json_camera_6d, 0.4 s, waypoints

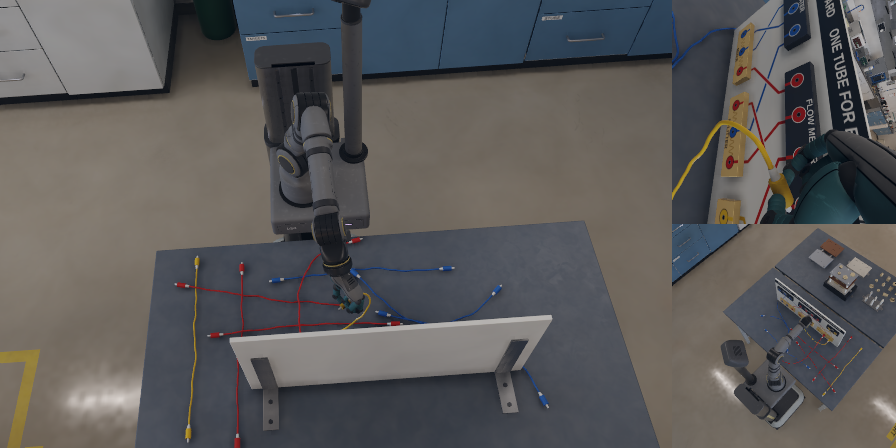R 18 195 1446, -27 65 71, 72 63 -30, 3, tips 15 27 90, 16 48 91, 5 38 52. Base. Camera 1574, -3 -54 -84
{"arm": {"position": [0.018, 0.195, 1.446], "rotation": [0.642, -0.429, 0.636, 0.717, 0.629, -0.300], "gripper": 0.003, "thumb": [0.015, 0.027, 0.090], "index": [0.016, 0.048, 0.091], "middle": [0.005, 0.038, 0.052]}, "base": [0.000, 0.000, 0.000]}

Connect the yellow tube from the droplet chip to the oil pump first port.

{"arm": {"position": [-0.041, 0.223, 1.428], "rotation": [0.242, -0.590, 0.770, 0.968, 0.199, -0.152], "gripper": 0.000, "thumb": [0.017, 0.042, 0.083], "index": [0.018, 0.035, 0.083], "middle": [0.005, 0.038, 0.052]}, "base": [0.000, 0.000, 0.000]}
